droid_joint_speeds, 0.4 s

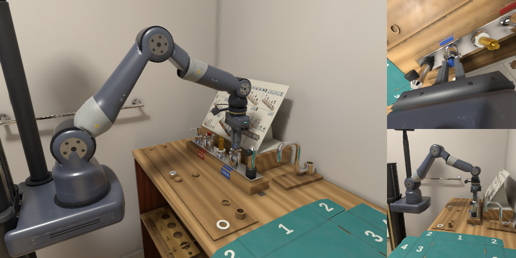R joints 5 49 62 0 69 4, 616 -53 137, 0 0 -100, 16 99 0, 17. Torso joints 550. Base. Camera 51 -730 510, 46 82 -34, 87 -49 -1

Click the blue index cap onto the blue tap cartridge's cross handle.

[0.00, 0.03, 0.02, 0.00, -0.05, 0.00, 1.00, 0.000, 0.000, 0.000, 0.000]
